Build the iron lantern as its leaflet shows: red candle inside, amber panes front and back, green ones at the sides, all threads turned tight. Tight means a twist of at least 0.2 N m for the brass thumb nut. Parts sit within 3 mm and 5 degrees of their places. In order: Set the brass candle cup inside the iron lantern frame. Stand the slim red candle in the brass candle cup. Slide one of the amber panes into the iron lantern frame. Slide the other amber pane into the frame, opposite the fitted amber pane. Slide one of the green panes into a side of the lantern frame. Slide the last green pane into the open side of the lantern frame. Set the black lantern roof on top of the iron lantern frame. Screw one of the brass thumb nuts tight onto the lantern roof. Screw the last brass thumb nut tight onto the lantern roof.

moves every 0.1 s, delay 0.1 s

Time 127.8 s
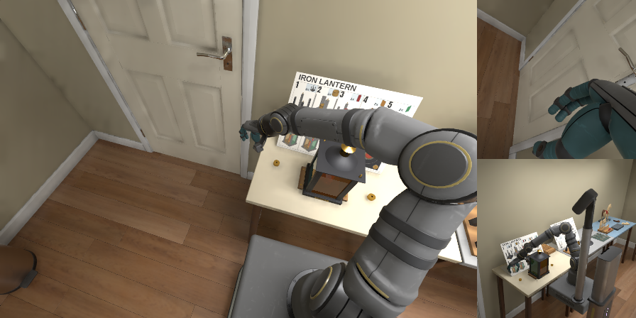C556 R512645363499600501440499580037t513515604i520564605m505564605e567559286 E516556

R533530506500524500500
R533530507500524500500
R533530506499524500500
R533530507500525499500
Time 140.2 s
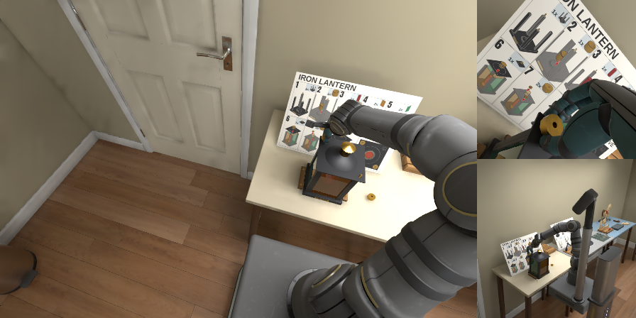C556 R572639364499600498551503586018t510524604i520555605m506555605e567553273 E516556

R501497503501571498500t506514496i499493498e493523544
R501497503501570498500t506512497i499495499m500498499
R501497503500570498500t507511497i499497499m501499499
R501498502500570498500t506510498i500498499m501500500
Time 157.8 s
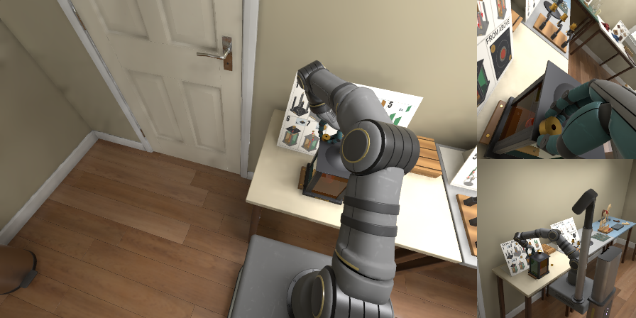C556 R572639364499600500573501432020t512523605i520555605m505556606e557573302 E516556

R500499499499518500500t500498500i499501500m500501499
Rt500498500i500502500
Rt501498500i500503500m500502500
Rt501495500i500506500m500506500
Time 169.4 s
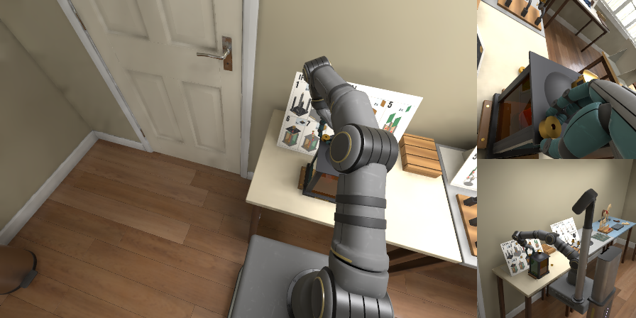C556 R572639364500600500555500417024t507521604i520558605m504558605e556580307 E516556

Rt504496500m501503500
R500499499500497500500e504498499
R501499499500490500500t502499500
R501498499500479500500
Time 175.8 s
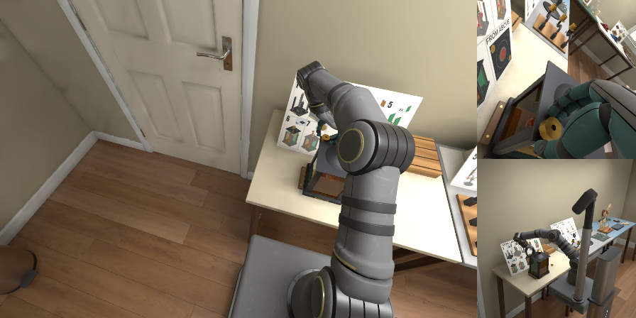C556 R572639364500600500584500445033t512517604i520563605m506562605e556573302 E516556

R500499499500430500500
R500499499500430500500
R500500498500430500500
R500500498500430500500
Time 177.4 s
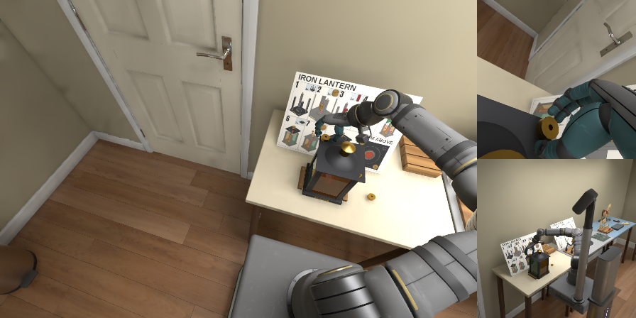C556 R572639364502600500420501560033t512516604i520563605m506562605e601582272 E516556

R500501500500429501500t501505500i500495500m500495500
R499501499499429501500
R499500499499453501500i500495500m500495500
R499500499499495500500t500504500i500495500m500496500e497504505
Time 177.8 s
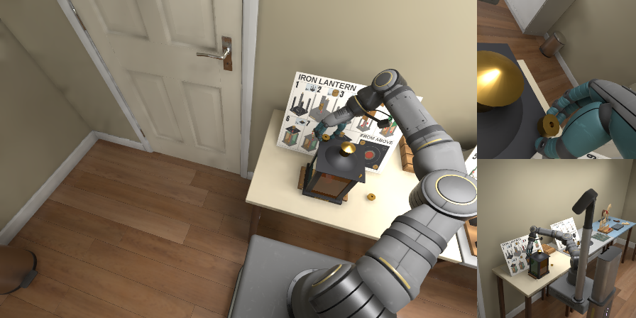C556 R572639364500600501401500485026t513520604i520559605m506558605e596595290 E516556

R500499499500535499500t500504500i501500500
R501499499500559499500t500502499i500498499m500499499
R501498499500569500500t501511497i499493498m499495498
R500499499500572501500t502519494i498489497m499490496e518461440
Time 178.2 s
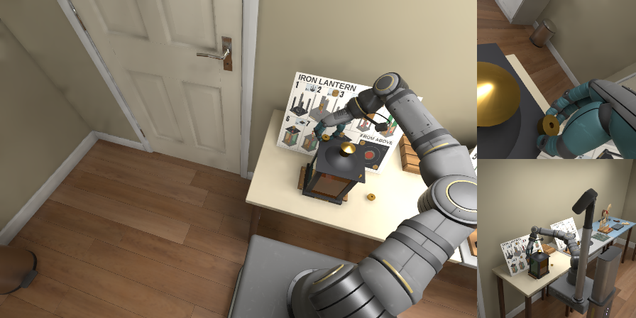C556 R572639364502600500401502517021t513523604i520557605m506556605e598594287 E516556

R499499499501572501500t503522492i498488496m499489495
R499499500501572501500m500491496
R499500500501571501500i498488497m500490497
R499502500501571501500t505520493i499490497m500491497
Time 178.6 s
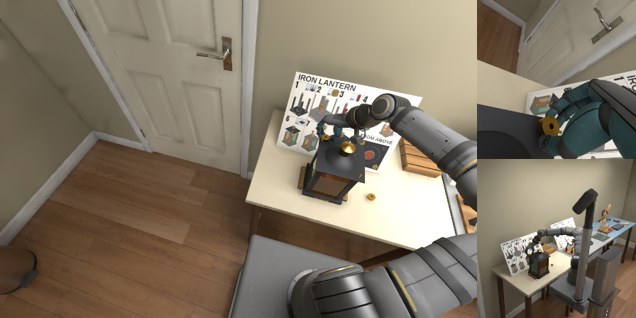C556 R572639364502600499444502583018t510524604i520555605m505553604e600578270 E516556

R500502500501569501500t507519494i499491498m499492497
R501500499501566500500t509516495i499494498m499493497
R501497500502564500500t511513497i499496499m500494498
R502497500502566500500t514511498i498498500m500495499e440487517
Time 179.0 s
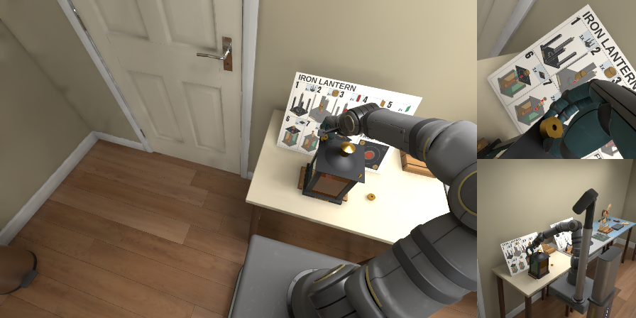C556 R572640364500600497516503599016t505525603i521552604m505554604e574554271 E516556

R503496501502569499500t512510498
R504497501501571498500t508509498
R504498500501572498500t501507498m499491497
R503498500500572498500t499507498
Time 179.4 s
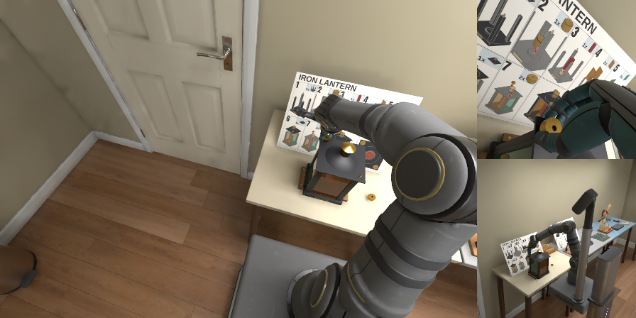C556 R572639364498600499579502561018t516524604i520554605m505556606e558552277 E516556

R501499500500572498500i500498500m500494498
R501499499499572499500t500508498i500499500m500496499e497538548
R500500499500572499500t502506499i500501500m500497499
R500500499500571499500t504507498i500500499
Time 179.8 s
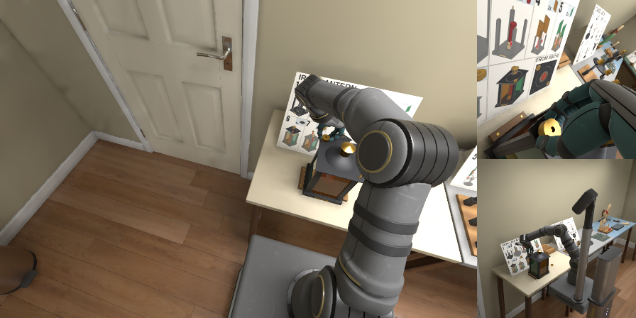C556 R572639364499600500599501484020t512522604i520553605m506555606e555561292 E516556

R500500499499567500500t502505499i500499500m500497499
R499500499499553500500t499501500i500499500m500499500
R499500499499536500500t497498500i500500501m500499500
R499500499t498498500i500501500m500501500
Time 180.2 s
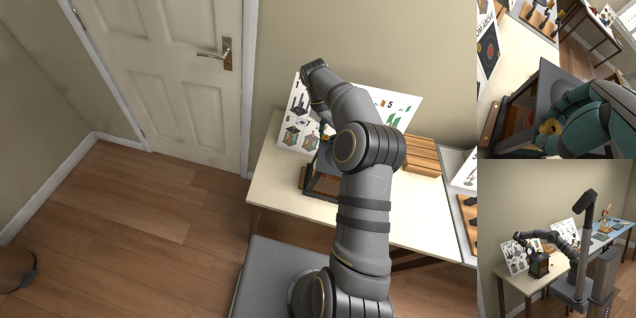C556 R572639364500600500565500424021t514522604i520554605m506556606e555576304 E516556

R499500499500508500500t499497500i500502500m500501499
Rt500497500i500502499m500502499
Rt500494500i499507499m500506499
Rt500496500i500507500m500505500
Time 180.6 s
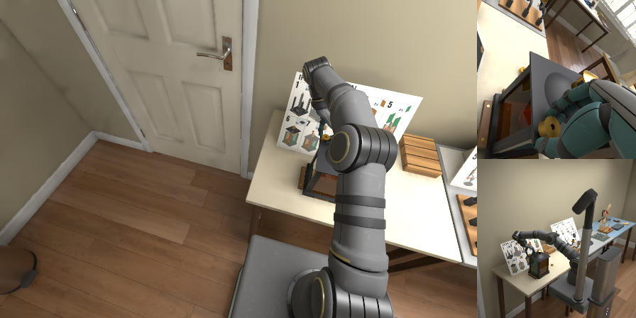C556 R572639364500600500556500417026t512519604i520557605m506559605e555580307 E516556

Rt500498500i500505500
R501499500500495500500i500501500m499500500
R501499501500487500500
R501499501500473500500
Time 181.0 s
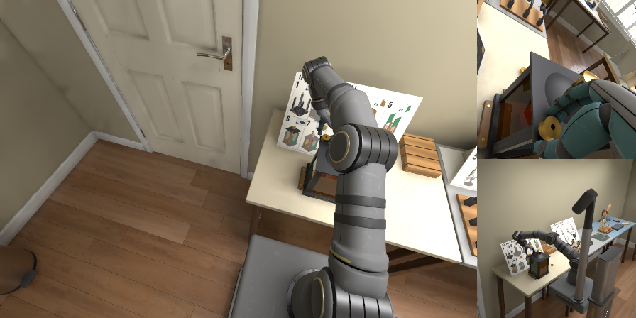C556 R572639364500600500558500419034t512516604i520563605m505563605e555579307 E516556

R501499501500456500500e501466477
R501499500500444500500
R501499499500436500500
R500499499500434500500
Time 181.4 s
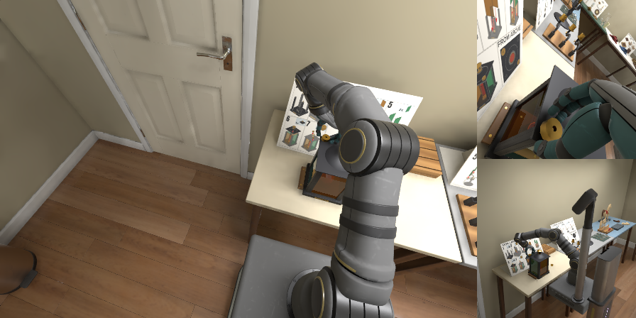C556 R572639365500600500589500455034t512516604i520562605m505562605e555570301 E516556

R499499499500433500500
R499499499500434500500
R500500499500434500500
R499500498500434500500
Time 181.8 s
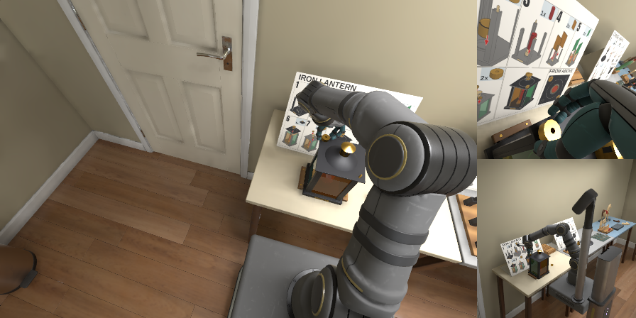C556 R572639365500600500596500528034t512516604i520562605m505562605e556557287 E516556

R499500498500433500500
R499500499500435500500e517490471
R500501499500438500500
R501501500500440500500
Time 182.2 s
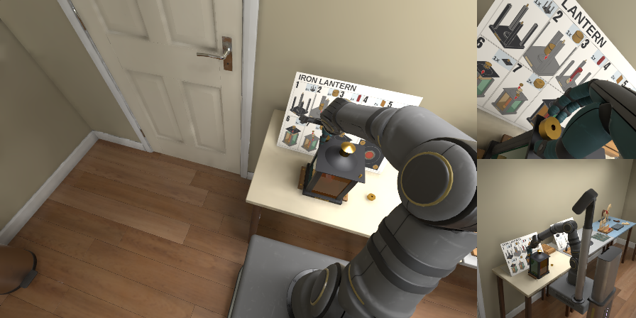C556 R572639364500600498552501585034t512516604i520562605m505562605e558551275 E516556

R502500501501441501500
R502498502501440502500
R503496502502438502500e598563486
R504496502503439503500t498502500i500498500m500497500
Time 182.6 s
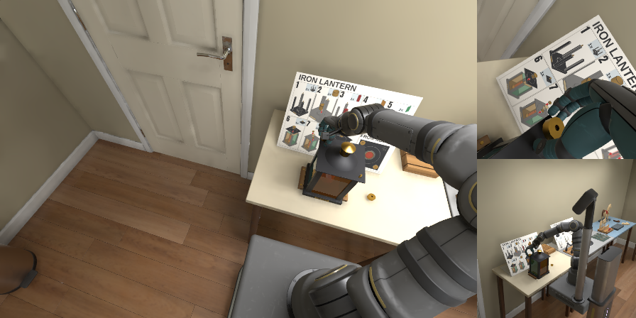C556 R571640364502600497487503599033t514517604i520562605m505562605e577555270 E516556

R505495502503449503500t499508500i500492500m500495500
R504497501502462502500t500504500i500491500m500495500
R502499500501478501500t500504500i500496500m500495500
Rt500498500i500496500m500495500
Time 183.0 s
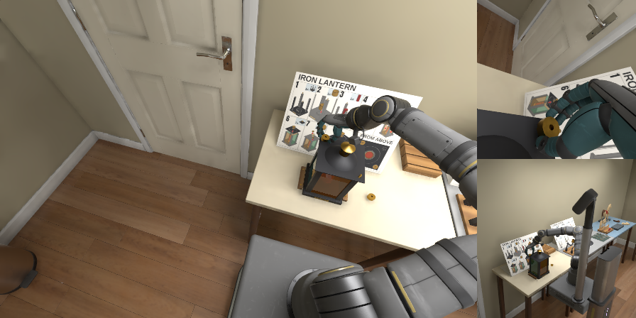C556 R572639364501600500437500578023t513521604i520555605m505557605e599576269 E516556

Rt500506499i500498500m500498499
R500500500500504500500t501515496i499494498m500495497
R500500500499525500500t502521493i499491497m500493496
R500500501499547500500t502523492i499489496m500491496
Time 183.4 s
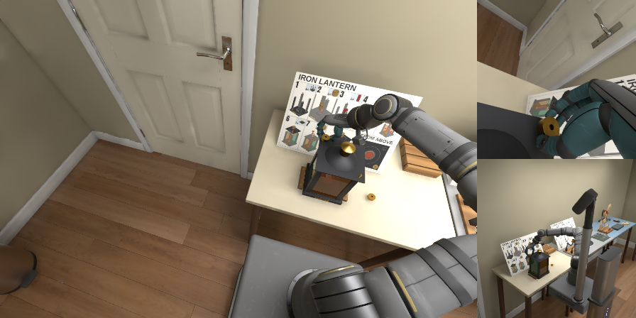C556 R572639364500600500434500575020t513522604i520555605m505555605e601579270 E516556

R499501501499562500500
R499502501500567500500t504524491i498488496m500490496
R501500501501565500500t508527489i497488496m499488495
R502497501502562500500t511529488m499487495
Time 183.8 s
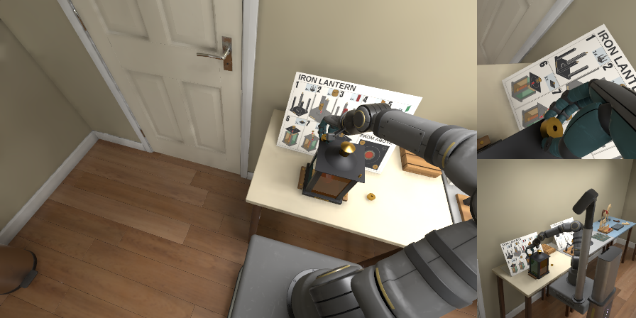C556 R571640364501600497485503599017t507524603i521551604m506554604e583559270 E516556

R503496501502561499500t515527489i498491497e437484514
R504496501502566499500t518525491
R502496501502562498500t510513497i498494498m500493498
R501496501502549498500t501500500i499498499m500501500
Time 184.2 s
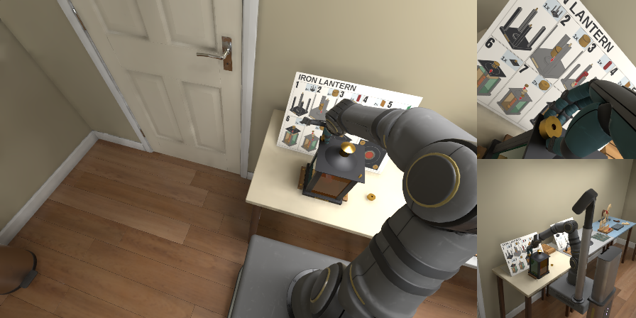C556 R572640364498600498560503580014t503527602i521553605m505554604e559551274 E516556

R499497502501532498500t499497500i499499499m500504500
Rt500497500i500500499m500505500
Rt501498500m500504500
Rt501497500i500502500m500504500
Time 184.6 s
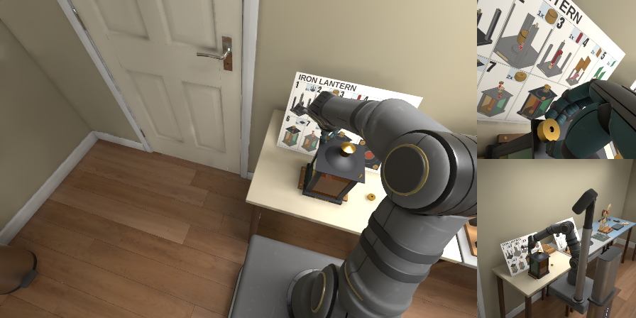C556 R572639364500600500584500554019t501523602i521553604m505557604e556553280 E516556

Rt505493501i500507501m500505501
Rt509492502i499508501
Rt508495502m500502501
Rt506499501
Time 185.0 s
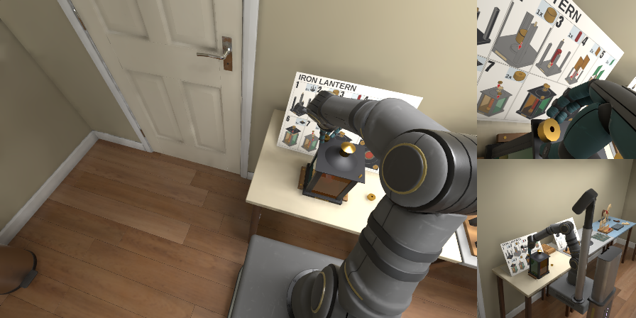C556 R572639364500600500585500553032t508516604i520560605m505562605e556553280 E516556

R500500499500497500500
R500500499500490500500t502501500
R501501499500477500500
R501501499500462501500t501500500
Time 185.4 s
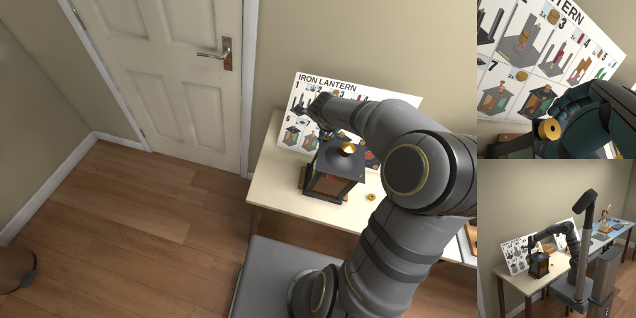C556 R572639364500600500583500556033t512516604i520562605m505562605e556553279 E516556

R501501499500450501500
R501500499500445501500
R501500499501444500500e542504482
R502500500501443500500
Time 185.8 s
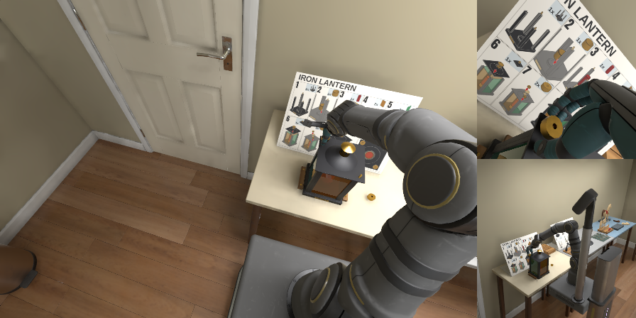C556 R572640364499600498547502588033t512516604i520562605m505562605e559551274 E516556

R502499501501442501500
R503498502502441501500
R503497502503440502500t498502500i500498500m500497500
R503496501503439502500t498504500i500496500m500495500
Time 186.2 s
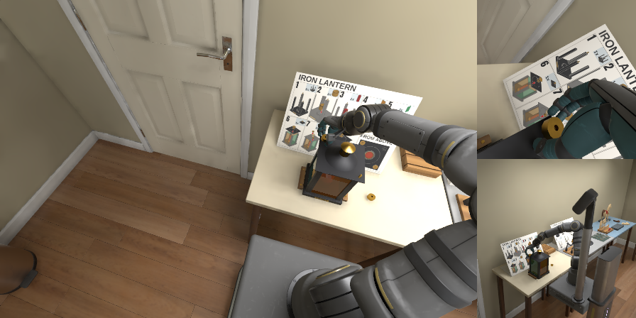C556 R571640364501600497477503597032t514517604i520562605m505562605e582558269 E516556

R503497500502448502500m500495500
R502498500501483501500t500504500i500496500m500495500
R501500500500522500500t500503500i500496500
R499500500499551500500t500503500
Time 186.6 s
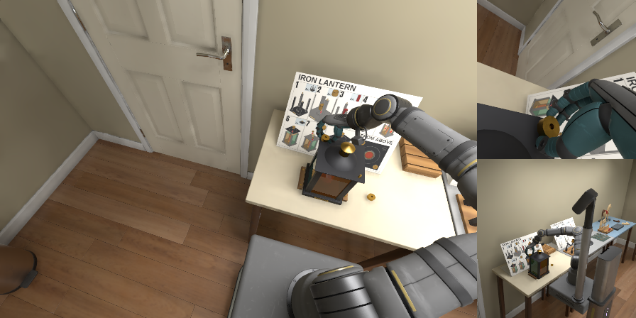C556 R572639364500600500437500578023t513521604i520557605m505556605e599577269 E516556

R499501499500562500500t500506499m500497499
R500501499501562500500t502518494i499493498m500491496
R502500499501558500500t504528489i499489496m499487494
R502498499501557500500t505521493i499493498m499489496
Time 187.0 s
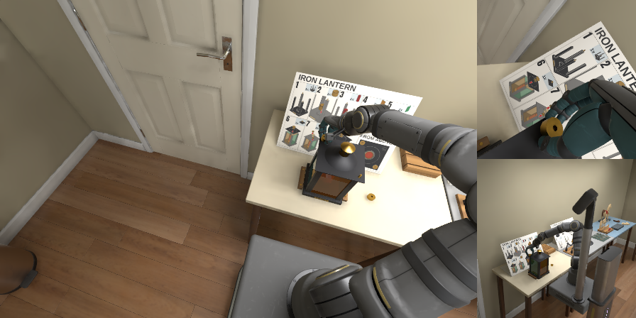C556 R571640364500600498497502600018t510523604i520553604m506555605e580557270 E516556

R503497500501558500500t508518494i499495498m499489496e440487513
R504497500501561499500t510517495i499497499m499490497
R506497500502564499500t507514496i499498499m499490497
R507498499501563498500t502508498i499499500m499493498
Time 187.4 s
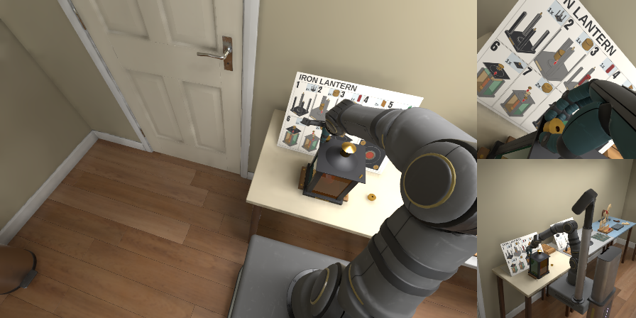C556 R571639364498600498557502582016t513526603i520552604m505558605e559550274 E516556

R505498499501551498500t498501500i500499500m500498500
R505499498500535498500t496499500i500499500m500500499
R503499498500519498500t496499500i500500499m501502500
Rt498499499i500501500m500503500
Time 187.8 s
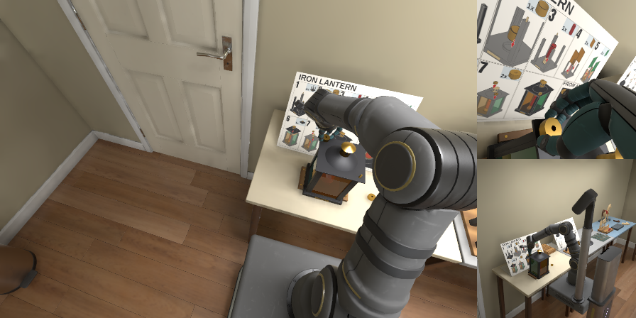C556 R572639364499600501591501542021t512523604i520553604m505557605e554553281 E516556

Rt498499499i500502500m500504500
R501500499t499496499i500505500m500504500
Rt501495500i499507501m500502500
hold
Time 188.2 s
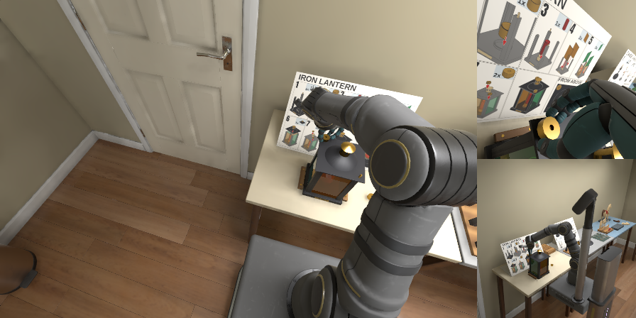C556 R572639364500600500593500537028t510519603i520557604m505562605e554554283 E516556

Rt502498501
R500500500500498501500i500501500
R501500500499491501500
R501499500499480501500
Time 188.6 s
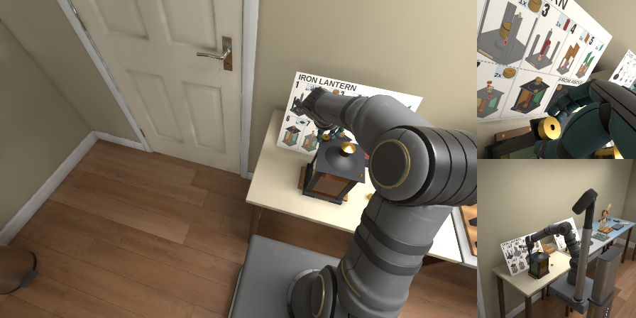C556 R572639364500600500592500538033t512516604i520562605m505562605e554554283 E516556

R501499499499464500500
R501499499500452500500
R500500499500444501500
R500500499500441501500
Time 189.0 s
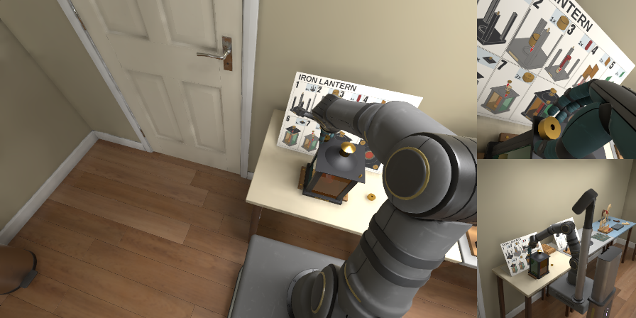C556 R572639364500600499570501571033t512516604i520562605m505562605e555552278 E516556

R501500500501442500500e540502482
R502500501501443500500
R502499502501443500500
R503497502502443501500t499503500i500498500m500497500
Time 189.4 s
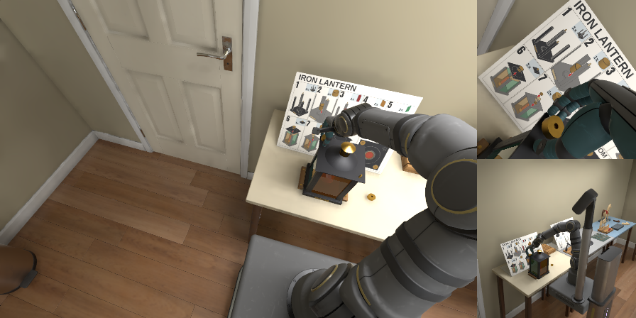C556 R572640363501600497513503599033t514517604i520562605m505562605e566551272 E516556

R503496502503451502500t499505500i500496500m500495500
R504496501503462502500i500496500m500495500
R502497501502477502500t499504500i500496500m500495500
R501498500t499504500i500496500m500496500
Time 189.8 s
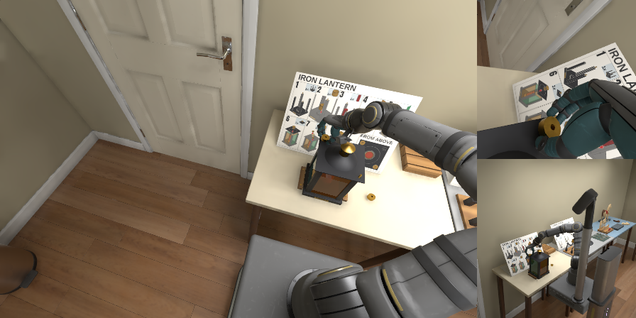C556 R572639364501600499461501592025t513521604i520558605m505557605e589564268 E516556

Rt499501500i500496500m500497500
R500500500500503500500t501511497i500496499m500495498
R500501500499523500500t502523492i499490497m499489495
R499502500498544500500t503529487i498488495m499486493
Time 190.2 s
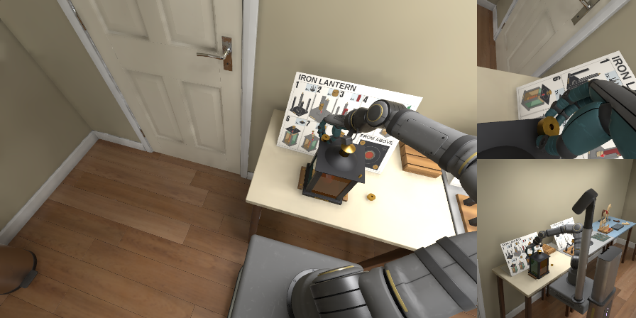C556 R572639364500600500458500591020t513523604i520555605m505555605e593567268 E516556

R499501500499555500500t502526489i498489496m499488494
R500500500500557499500t504525490i498489496m500487495
R502498500502556499500t508525491i498490497
R503497500502557500500t512524492i498491498
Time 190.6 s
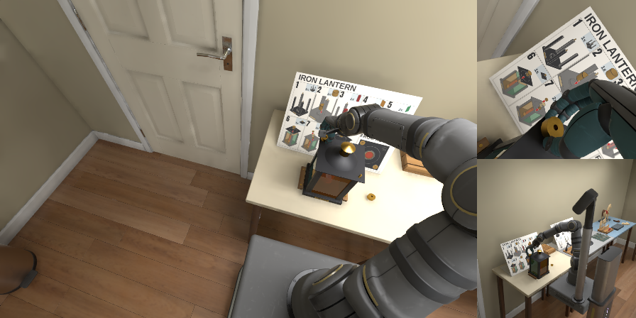C556 R572640364500600497513503599016t505525603i520552604m505555605e571553271 E516556

R504497500502560500500t515521493i498493499m499487496e462498514
R504497499501565499500t517518494i498494498m499488495
R501497500501568498500t514512497i498494498m499492497
R498497502501558498500t505504499i499496499m500499500
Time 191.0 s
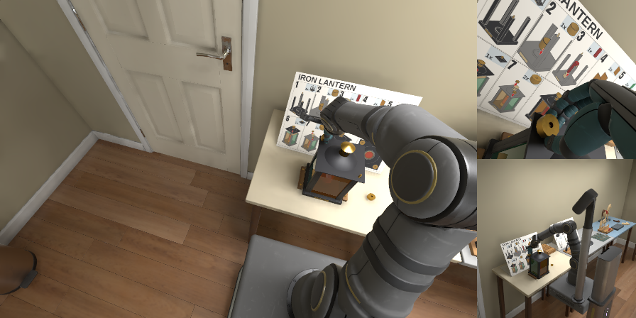C556 R573639363498600498572503570012t506528603i520555605m505551604e555551276 E516556

R496498503501542498500t498498500i501499500m501506502
R497499503500524499500t498498500i501501500m501507502
R498499502500512499500t500497500i500501500m501506501
Rt501497500i500502499m500504500
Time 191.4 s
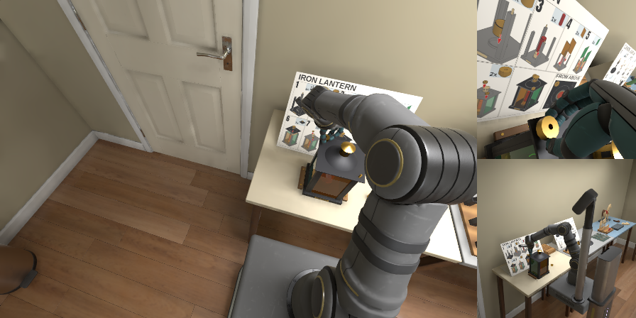C556 R572639364499600500595501531018t502526602i521556605m506555605e553554283 E516556

Rt502495500i500504500m500505500
Rt505492501i500507500m500507500
Rt507493501i500505500m500504500
Rt507496501i500502500
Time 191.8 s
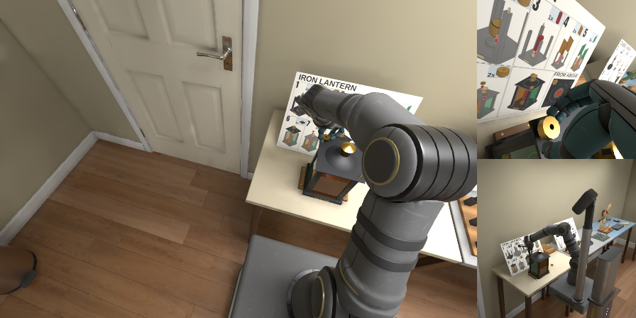C556 R572639364500600500596500528030t506519603i520561605m506562605e553555284 E516556

R501500501500494500500t505498501
R501501501500485500500
R501501501500470500500
R501500500500455500500
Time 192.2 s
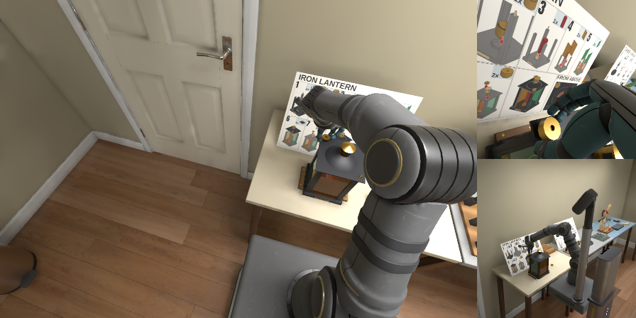C556 R572639364500600500593500537034t512516604i520562605m506563605e553554283 E516556

R500500499500445500500
R500500499500440500500
R500500499500441500500
R501500500500443500500
